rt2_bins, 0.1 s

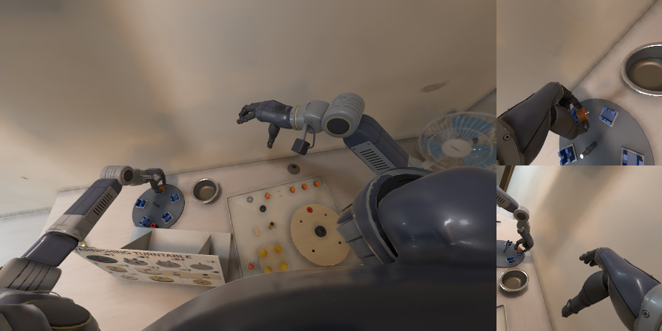R 432 -149 421, 32 27 -91, 70 58 42, 96, tips 15 -12 123, 21 106 124, 4 106 125, -13 107 122, -28 104 102. L 534 257 93, -20 4 -98, -92 34 21, 16, tips 15 -24 124, 15 -64 126, 7 -45 63, -10 -42 56, -22 -41 51. Base. Head -17 57. Camera 100 -21 787, 52 -16 -84, -30 -95 0

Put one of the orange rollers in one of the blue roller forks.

0 128 128 128 128 128 128 0 128 128 128 128 128 128 128 128 128 128 128 128 128 128 128 126 149 126 129 129 127 253 128 128 128 128 128 128 128 128 128 128 128 128 128 128 128 128 128 128 128 128
